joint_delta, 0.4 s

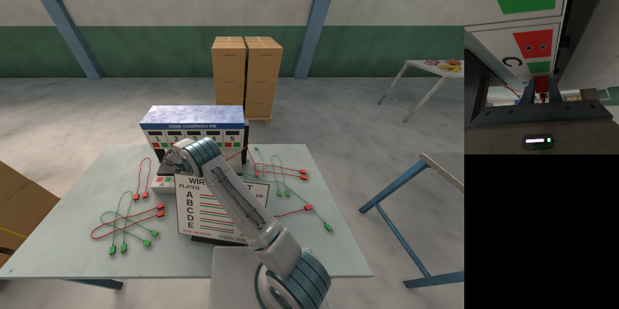R joints -43 62 1 71 -33 82 -32, 520 285 77, 2 -70 -71, 100 2 1, 25. Torso joints 603. Base. Camera 3 150 767, 71 1 -70, 1 -100 0

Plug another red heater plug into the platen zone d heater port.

R502510500496501493501475 T499 B500500500
